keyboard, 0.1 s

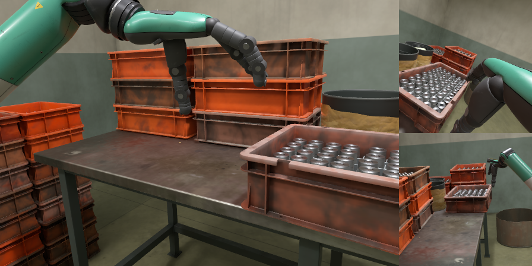R 30 47 478, 44 89 6, 84 -39 -39, 119, tips 21 -14 152, 30 129 154, 5 130 155. Camera 289, -1 24 97, 100 4 0

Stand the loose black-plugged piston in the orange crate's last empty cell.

esc
